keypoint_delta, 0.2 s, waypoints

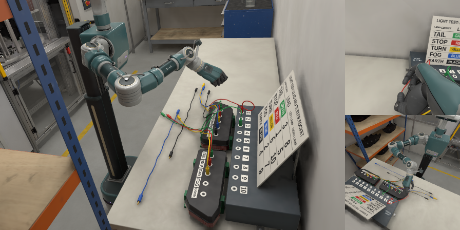R 161 610 1178, 27 86 44, 86 -1 -51, 11, tips 17 29 107, 18 65 107, 7 44 74, -10 40 66, -21 39 59. Base. Camera 788, -5 55 83, 100 10 0

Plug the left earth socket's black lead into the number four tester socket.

R492505559494499505496499507t500500500i500500500m500499500r500500500l500500500 B500500500
